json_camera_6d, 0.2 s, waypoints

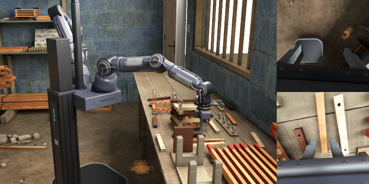R 330 201 1551, 1 96 27, -1 27 -96, 36. L -481 -269 2450, 2 96 27, 83 -16 54, 110. Base. Camera 670, -1 -96 -27
{"right": {"position": [0.330, 0.201, 1.551], "rotation": [1.000, -0.004, -0.011, -0.009, 0.273, -0.962], "gripper": 0.036}, "left": {"position": [-0.481, -0.269, 2.450], "rotation": [-0.564, -0.213, 0.798, 0.826, -0.163, 0.540], "gripper": 0.110}, "base": [0.000, 0.000, 0.000]}

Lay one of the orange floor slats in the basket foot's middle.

{"right": {"position": [0.333, 0.231, 1.559], "rotation": [1.000, -0.006, -0.011, -0.009, 0.272, -0.962], "gripper": 0.036}, "left": {"position": [-0.481, -0.270, 2.450], "rotation": [-0.564, -0.213, 0.798, 0.826, -0.163, 0.540], "gripper": 0.110}, "base": [0.000, 0.000, 0.000]}
